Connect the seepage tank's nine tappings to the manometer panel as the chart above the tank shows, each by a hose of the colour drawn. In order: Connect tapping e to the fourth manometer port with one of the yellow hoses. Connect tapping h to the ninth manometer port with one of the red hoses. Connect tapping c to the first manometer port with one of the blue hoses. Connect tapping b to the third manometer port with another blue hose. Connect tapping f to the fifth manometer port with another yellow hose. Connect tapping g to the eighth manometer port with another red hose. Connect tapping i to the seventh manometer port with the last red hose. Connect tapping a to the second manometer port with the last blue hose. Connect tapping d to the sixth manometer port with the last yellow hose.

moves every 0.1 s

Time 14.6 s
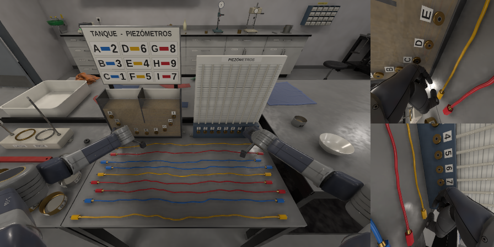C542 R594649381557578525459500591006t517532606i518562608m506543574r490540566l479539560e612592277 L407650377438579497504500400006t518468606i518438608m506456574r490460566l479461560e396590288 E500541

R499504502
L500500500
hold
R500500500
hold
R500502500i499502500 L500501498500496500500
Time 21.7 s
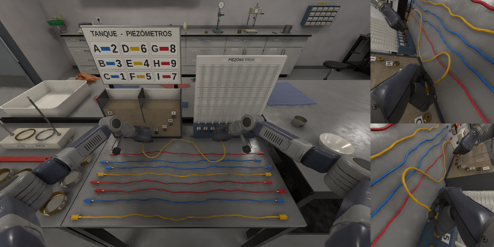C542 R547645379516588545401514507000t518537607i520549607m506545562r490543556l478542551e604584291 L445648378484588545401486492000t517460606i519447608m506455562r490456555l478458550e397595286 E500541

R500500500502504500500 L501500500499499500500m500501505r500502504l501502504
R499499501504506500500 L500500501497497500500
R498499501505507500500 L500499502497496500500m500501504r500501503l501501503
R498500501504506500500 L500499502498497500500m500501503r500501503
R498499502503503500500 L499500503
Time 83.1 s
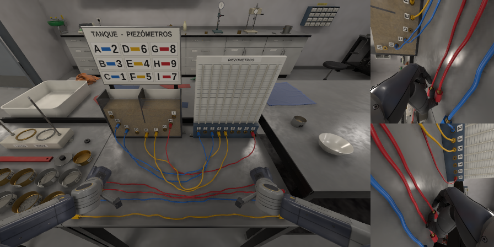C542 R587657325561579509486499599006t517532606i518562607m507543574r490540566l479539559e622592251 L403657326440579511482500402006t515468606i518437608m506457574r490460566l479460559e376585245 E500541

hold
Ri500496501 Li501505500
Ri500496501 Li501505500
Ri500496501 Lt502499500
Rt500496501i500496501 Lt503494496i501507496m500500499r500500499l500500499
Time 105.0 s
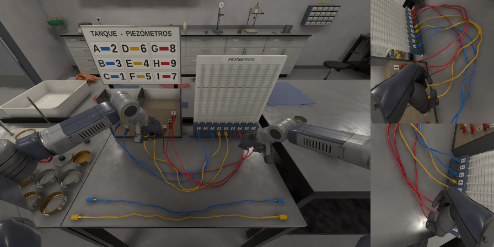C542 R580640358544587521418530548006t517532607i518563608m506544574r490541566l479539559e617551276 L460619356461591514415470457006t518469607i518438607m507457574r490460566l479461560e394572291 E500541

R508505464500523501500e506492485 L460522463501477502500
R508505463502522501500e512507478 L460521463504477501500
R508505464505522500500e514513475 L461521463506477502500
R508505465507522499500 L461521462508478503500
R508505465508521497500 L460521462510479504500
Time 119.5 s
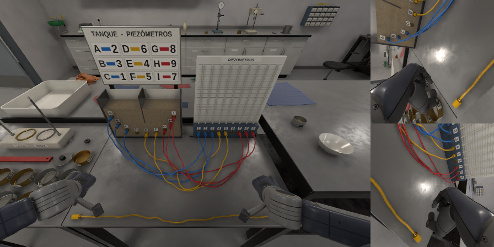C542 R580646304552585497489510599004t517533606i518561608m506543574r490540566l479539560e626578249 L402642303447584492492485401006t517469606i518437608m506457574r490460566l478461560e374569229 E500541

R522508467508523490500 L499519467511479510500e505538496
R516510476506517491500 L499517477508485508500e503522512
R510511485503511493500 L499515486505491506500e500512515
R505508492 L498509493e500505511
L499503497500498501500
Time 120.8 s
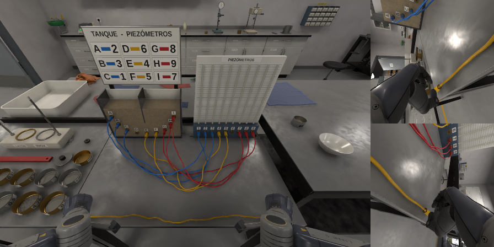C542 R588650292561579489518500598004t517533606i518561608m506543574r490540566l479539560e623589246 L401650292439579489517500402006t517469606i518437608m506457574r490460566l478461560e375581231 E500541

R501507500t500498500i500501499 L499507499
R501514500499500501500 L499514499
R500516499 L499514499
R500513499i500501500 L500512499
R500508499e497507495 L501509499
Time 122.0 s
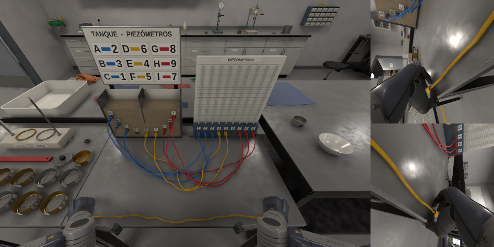C542 R588657293560579489518500598006t517532606i518562607m506543574r490540566l479539560e622593244 L401657292439579489517500402006t517468606i518438607m506457574r490460566l478461560e376585232 E500541

Rt500504500 Lt501496500
Ri500495500 Lt501497500i501505500
Rt500502500 Li501505500
Ri501495500
Rt500497500i500496500 Lt500504500i500504501
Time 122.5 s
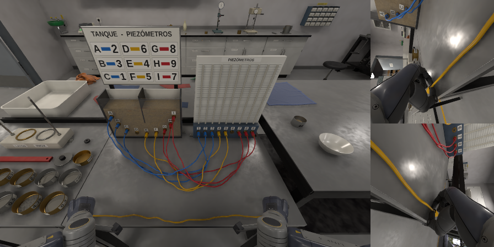C542 R588657293560579489518500598000t517537606i518558607m506543574r490540566l479539560e622593244 L401657292439579489517500402000t517463606i519443607m506457574r490460566l478461560e376584232 E500541

Rt501498500i500500501 Lt501494496i501508496m500500499r500500499l500499498
Rt502508496i502492496m500500499r500501499l500500498 Lt502484490i503515490m500500497r500500497l501500497
Rt503518489i503485490m500500497r500500497 Lt504476484i505520484l501500497
R499501498t504523484i505479485l501500497 L501500498m500500497r500500497l501499497
R497493500499499501500m500500497r500500497l501501497 L503492499499501500500i504519487m500500497r500500497l501500497
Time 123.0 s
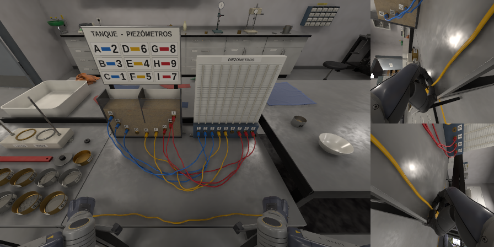C542 R588657293560579489518500598000t518539604i520554606m506543572r490540564l479539558e622593244 L401657292439579489517500402000t517460604i519447605m507457571r491460563l479461557e376584232 E500541

R496484504498496502500t503520487i504481487m500500497r500500497 L505482503499504499500t504481488i504517489m500500497l501500498
R494478516496489505500t501516490i503485491m500500497r500500497l501500498 L508474513496511496500t503485492i503514492m500500497r499500497l500500498
R491478529493482508500t501513493i503488494m500500497r500500497l500500498 L511470525492517493500t502488494i502512494m500500497l500500498
R489484539491477509500t500510495i502490495m500500497r500500497l500500498 L515470539489522492500t502491495i502510495m500500497r500499497l500500498e492447529
R489489546490475510500t501513493i503488493m500500497l500500498e504475509 L517471549489524491500t502489494i502511494m500500497r500499497l500499498e497442538
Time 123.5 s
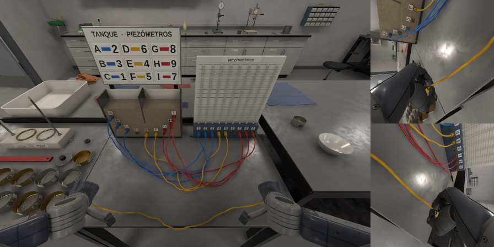C542 R583648305554584495492512599000t519540605i519553606m506543567r491540559l479540554e626580248 L406644303444583494492488401000t517461605i519447607m507456566r490460559l479461553e373568239 E500541

R490492549490475509500t501516490i503485491m500500497r499501497l500501498e504461522 L518473553489525492500t503486492i503513492m500500497
R490492549492474507500t502518488i504483489m500500497l500501498e500452535 L520473553489526493500t503483490i503515490m500499498r499499499l500499499
R490491549493473505500t502520486i504481487m500501498 L519472554491526495500t504481488i504517488r500498499l500499499e511470534
R489493548494472505500t503523483i505479483r500501499l500501499 L518472554493526496500m500499499e505503526
R489492548497472504500m500501499r500502499 L518475553495527497500t503484490i503515490m500499500r500499500e506512530
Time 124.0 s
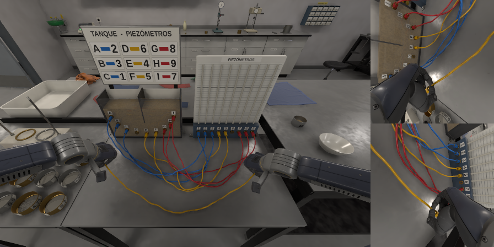C542 R576644332544590504443524579000t519540606i519552607m506544563r490541557l478541551e624558264 L417628334452588503445473421000t517460606i519448607m507456563r490458556l478459551e377547259 E500541

R490492547500472503500 L518481553497528498500t503486492i503513492m500500501r500500501l500500501e510511536
R491493546503473503500e491500521 L518495552500528499500t502489494i502510494m500500503r500500502e510519535
R492493545505475504500 L518509550503527499500t502492496i502507496m500501503r500501503l501501502e511529534
R492494543507475505500e497538511 L516522544505526498500t501495498i501505498m500501504r500501503l501501503e511539529
R492495544508475506500e495555510 L512531537506526497500t501496498i499504498m500501503r500501503l501501503e511547522
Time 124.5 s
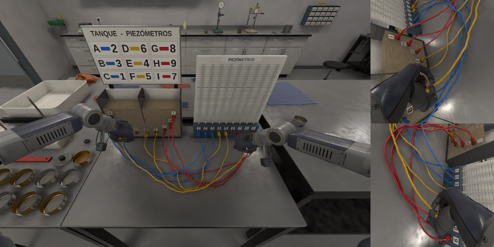C542 R570640359529591528411516542000t519541606i519552607m506545563r490542556l478542551e619561275 L427628364463589526412475459000t518461606i523448608m507456566r490458559l479460553e383560277 E500541

R493500540507475507500 L508534530506526495500m500500503r500501503e511550514
R494506535507475508500 L506533524507525494500
R495511526506481507500 L503528516506518495500
R497515515504490504500 L501522509503510497500m500500502r500500501l500500501
R500510506503496502500i505479483 L501512504502505499500
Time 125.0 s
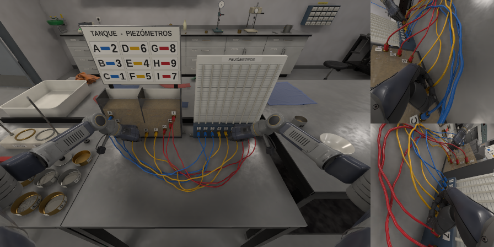C542 R566644377504590544400501508000t519541606i519552607m506545563r490542556l478542551e611585282 L431645377484588544401486492000t516462606i519447608m507456569r490459562l479460556e389582283 E500541

R501503501t501519487i504482487m500501499r500501499l500501499
R501500499t501515491i503486491m500501498r500501498 L500499499
R500500499500500499500t500511494i502489494 Lm500500499r500500499
Ri502489493m500500499r500501500
R499499501m500500501 L500500500498499500500
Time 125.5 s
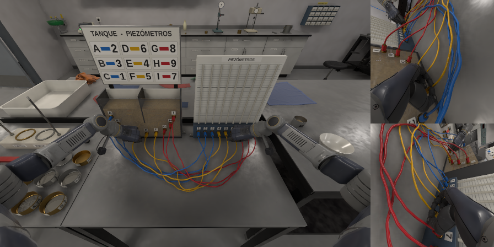C542 R566645378503589545400500507000t519540606i519553608m506546561r490543554l478543550e610586283 L431646377485588546401486493000t516462606i519447608m507456570r490459562l479460556e390584283 E500541

R499499502499501500500r500500501 L500500502495498500500
R499500503499502500500 L500499504494497500500
R499500504499502500500l500499501 L500499504494497500500
R499500504 L500499504495498500500
R500499504 L500499504
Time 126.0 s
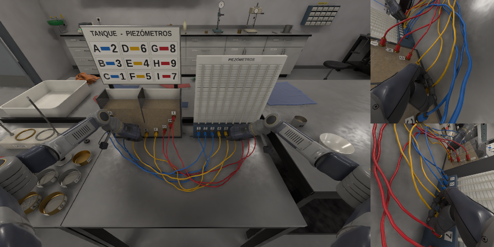C542 R566645380504590543400500509000t520540606i520553608m506546562r490543556l478542551e609586285 L431646379483592535402486490000t516462606i519447608m507456570r490459562l479460556e394582289 E500541

R500499504 L500499504
R500499504500500500500 L501499504
R500500506 L500500506
R500500510t500513492i502487491m500499501l501500500 L500500509e509498509
R500500514t500516490i502485489 L499501513e511496511
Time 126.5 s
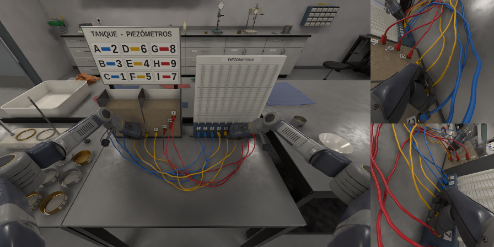C542 R566646383504590543400500509000t520540606i520553608m506545562r490543556l478542551e606586289 L432646383483592535402485491000t516462606i519448608m507456570r490459562l479460556e397582293 E500541

R501501518t500518489i503483488 L498501516t502494498e513500513
R500501518t501520487i504481486 L499502515t502493497i501505497e510501509
Rt501523486i504480485 Lt502492497i501506497
R498501517t502524485i505479484
Lt502491496i502507496
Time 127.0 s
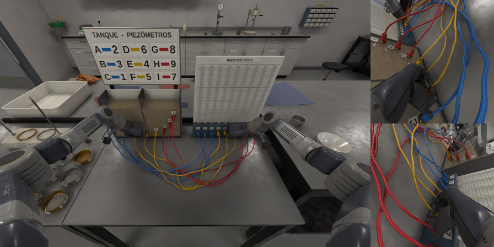C541 R566646385504590543400500509000t520540604i520552607m506545563r490543556l478542551e605586292 L431646387483592535402485491000t517463606i519448607m507456570r490459562l479460556e399582298 E500541

Lt502490496l500500499
R498501512 Li501508496
R497500504 L498502509t501489495i499508495m500500499
R497501505
R497503511e494496508 Lt501488494i499510494r499499499
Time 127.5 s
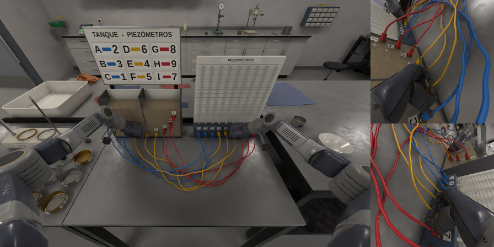C542 R565645383504590543400500509000t520540605i519552607m506545563r490543556l478542551e606587289 L432647386483592535401485491000t517462606i519447608m507456569r491459561l479460555e399582296 E500541

R498503516t502524484i505479483
R499502519 Lt502487494i503512494m500500499
R499501519 Li502512493l500500499
R500501519 Lt502486493i502513492r500500499
hold
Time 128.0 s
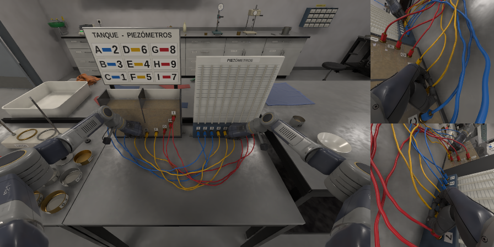C541 R565646385504590543400500508000t520540604i520551606m506545563r490543556l478542551e605586292 L431647387483592535402485491000t517462606i519447608m507456568r490459560l478460555e399582298 E500541

Lt502485492i503514491m500500499
hold
Lt502484491i502515490r500499499
R502499513t501524486
R503498506 Lt502482490i503516489m500499499l500499499
R502500507
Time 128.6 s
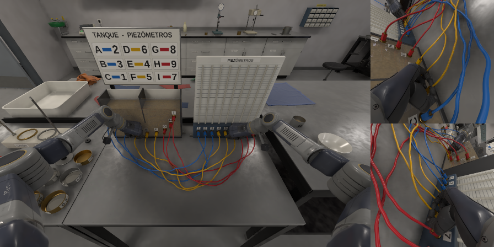C542 R565645384504590544400500509000t520540605i519552607m506545563r490543556l478542551e606586290 L432647386483592535401486491000t518462606i520448608m507456567r490458559l479460554e399582297 E500541

R501502512t502524484 Lt503481489i503516488r500500499
R500501517
R500501521
R499501521 Lt503480488i504518487m500500499l500500499
R498501520t501524485
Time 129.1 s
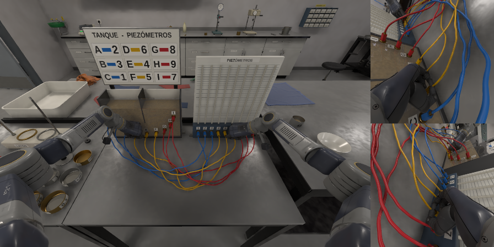C541 R566646385504590543400500509000t520539604i520551606m506545563r490543556l478542551e604587293 L431647387483592535402485491000t517462606i519448608m507455566r490458558l478459553e399582298 E500541

Rt501524486 L500501509500500500500t503479487i504518486r500500499
hold
Lt503478486i504519485m500500499r500499499
R499500511
R500500501i504480485e507496494 Lt504477485i505520484
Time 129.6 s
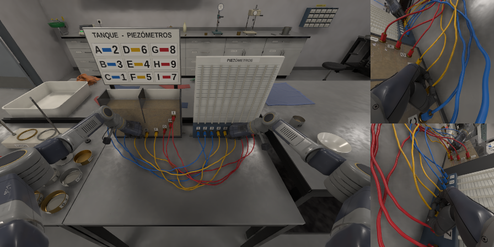C541 R566646385504590544400500509000t520539604i520551607m506545563r490543556l478542551e605587291 L431647387483592535402485491000t517461605i520448607m507455565r490457557l478459552e400582298 E500541

R499501493
R497499489t502524484i505479483
R497498490t502522485i505481484m500500499 Lt504476485i505521485m500500499r500500499l500499499
Rt501518488i504484487m500501498r499501499l500501499 L497499509
Rt500514492i503487491
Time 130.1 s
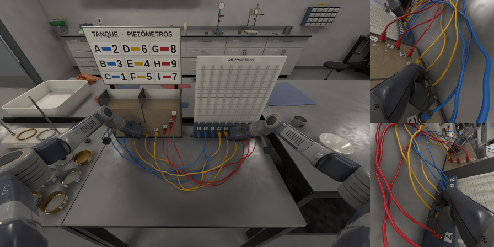C542 R565645379504590544400500509000t519540606i519552608m506545562r490543556l478542551e609586286 L432647385483592535401485491000t518461605i519448607m507455564r490457557l478458551e399581296 E500541

Rt500512493i503489492
Rm500500501
Rr500499500
Rl500499501
R501501502
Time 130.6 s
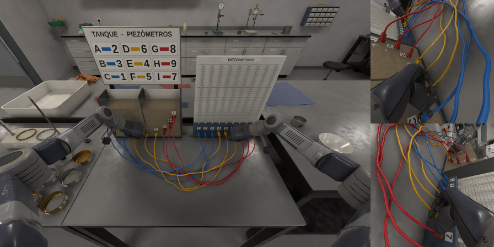C542 R566645379504590544400500509000t519540606i519553609m506546562r490543555l478542550e609586286 L432647385483592535401485491000t518461605i519448607m507455563r490457556l478458551e399581296 E500541

hold
Rl501500500
hold
R500501501
L499499508
L499499504
L498498500
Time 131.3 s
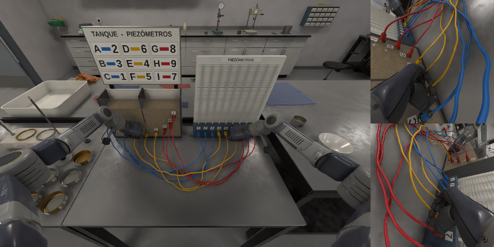C542 R566645380504590543400500509000t519540606i519553609m506546562r490543555l478542551e609586286 L431647385483592535401485491000t517461605i519448607m507455563r490457556l478458551e398581295 E500541

L498498499
L499499499t504478485i505519485
L500499499t503481488i504517488
Lt503484490i503514490
Lt502486492i502512492m499500501r500500501l501501501
Lt502489494i502510494m499500502r500501502l501501502
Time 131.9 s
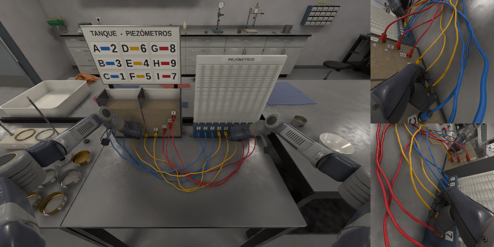C542 R566645379504590543400500509000t519540606i519553609m506546562r490543555l478542551e610585284 L431646383483592535402485491000t517461606i520448608m507455564r490457557l478458551e397581292 E500541

Lt501490495i501508495m500500503
Lt501495497i500503497m500501504r500502503l501501502
Lt500502499i498496499m500501507r500501504l501502503
L500500498t499506501i497492500m500501508l500501505
Lt501507501i499492500m500500506r500500502l500501504
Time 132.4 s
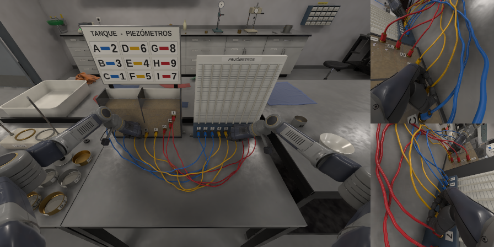C542 R566645379504590543400500509000t519540606i519553609m506546562r490543555l478542551e610585284 L431646383483592535402485491000t517464606i519442608m506457573r490459562l479461557e397581292 E500541

Li499494500m500500502r500500502l500500503
Lt500502500i499497500m500500501r500500502l500500502
Li499500500r500500502
L500497498i500501500r500500502
L501492495
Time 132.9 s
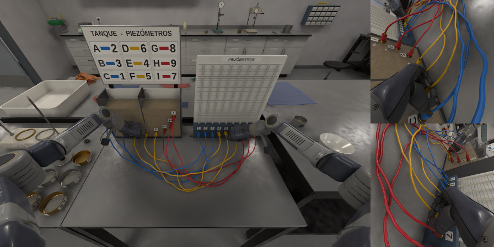C542 R566645379504590543400500509000t519540606i519553609m506546562r490543555l478542551e610585284 L431646383483592535402485491004t517467607i518439608m506457574r490459565l479461559e397581292 E500541

L502486491
L502480485r500500501
L503477478e484485486
L503478470
L503482469
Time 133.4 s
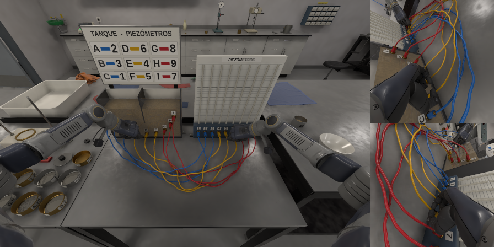C542 R566646379504590543400500509000t519540606i519553609m506546562r490543555l478542551e610586284 L433635371483592536402485491004t517467607i518439608m506457574r490459566l479461559e388575284 E500541

L501490481
hold
hold
hold
hold
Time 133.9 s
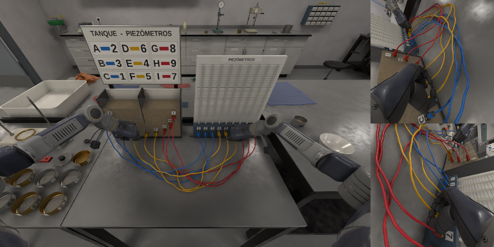C542 R566646379504590543400500509000t519540606i519553609m506546562r490543555l478542551e610586284 L433634369483592535402485491004t517467607i518439608m506457574r490459566l479461559e386574281 E500541

hold
L500498498
hold
hold
R499499501502503500500
